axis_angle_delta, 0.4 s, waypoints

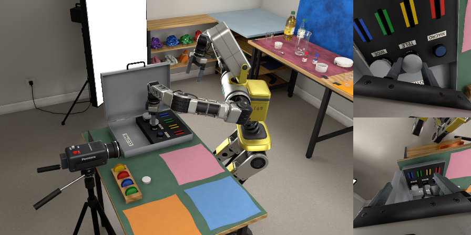R 267 -176 283, 22 13 -97, -49 87 0, 110. L 477 22 93, 0 0 -100, 4 100 0, 49. Base. Camera 350 1597 1130, 0 -84 -54, -100 -2 3

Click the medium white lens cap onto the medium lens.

right position: 0.0 0.0 0.1
left position: 0.0 -0.2 -1.0; rotation: 0.40 0.13 0.91 0.9; gripper: 3.9
base: 0.0 0.0 0.0
